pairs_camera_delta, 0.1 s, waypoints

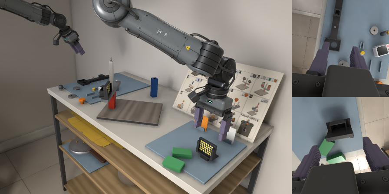R 209 107 749, -4 92 39, 62 33 -71, 88. L -386 -265 1330, 35 65 68, 70 30 -65, 44. Base. Camera 511, 4 -92 -39

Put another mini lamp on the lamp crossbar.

R: position x=-2 y=+14 z=+8 rotation rx=+0.0 ry=-0.1 rz=-0.2 | L: position x=+0 y=+0 z=+0 rotation rx=+0.0 ry=+0.2 rz=+0.2 | base forward=+0 left=+0 turn_left=+0.0
